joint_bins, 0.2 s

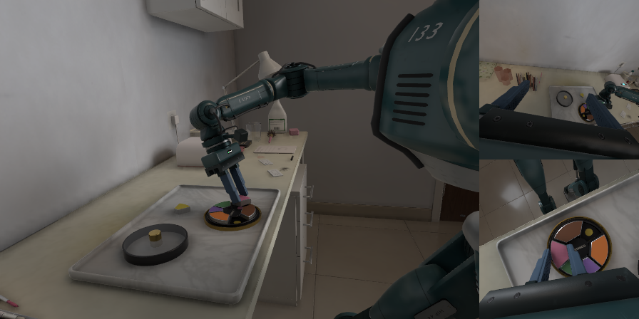R joints 88 34 -101 86 -71 88 -117, 436 -148 53, -37 7 -93, 22 98 -1, 31. L joints 12 105 36 137 97 -59 -131, 381 234 423, 83 -29 -47, -29 -95 8, 110. Torso joints 307. Base. Camera 242 510 332, 26 -93 -27, -96 -26 -6

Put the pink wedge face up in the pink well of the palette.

126 128 128 127 127 127 127 52 128 128 128 128 128 128 128 255 128 128 128 128
